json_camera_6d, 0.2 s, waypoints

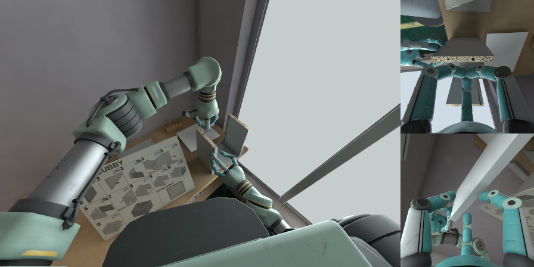R 74 108 607, -57 -61 55, -82 47 -33, 50, tips 0 -33 147, 29 17 146, -28 16 146. L 24 -23 583, 0 69 73, -89 -32 31, 0, tips 0 6 133, 7 -5 133, -7 -5 132. Base. Head -12 47. Camera 1500, 0 -69 -73
{"right": {"position": [0.074, 0.108, 0.607], "rotation": [0.054, 0.640, 0.766, -0.818, 0.469, -0.334], "gripper": 0.050, "thumb": [0.000, -0.033, 0.147], "index": [0.029, 0.017, 0.146], "middle": [-0.028, 0.016, 0.146]}, "left": {"position": [0.024, -0.023, 0.583], "rotation": [-0.447, 0.650, -0.614, -0.894, -0.322, 0.310], "gripper": 0.000, "thumb": [0.000, 0.006, 0.133], "index": [0.007, -0.005, 0.133], "middle": [-0.007, -0.005, 0.132]}, "base": [0.000, 0.000, 0.000], "head": [-0.207, 0.812]}

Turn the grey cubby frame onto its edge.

{"right": {"position": [0.140, 0.141, 0.625], "rotation": [-0.026, 0.673, 0.739, -0.855, 0.367, -0.365], "gripper": 0.050, "thumb": [0.000, -0.033, 0.146], "index": [0.029, 0.017, 0.146], "middle": [-0.029, 0.017, 0.146]}, "left": {"position": [0.024, -0.024, 0.583], "rotation": [-0.453, 0.651, -0.610, -0.892, -0.326, 0.315], "gripper": 0.000, "thumb": [0.000, 0.003, 0.131], "index": [0.005, -0.003, 0.130], "middle": [-0.004, -0.003, 0.130]}, "base": [0.000, 0.000, 0.000], "head": [-0.207, 0.812]}
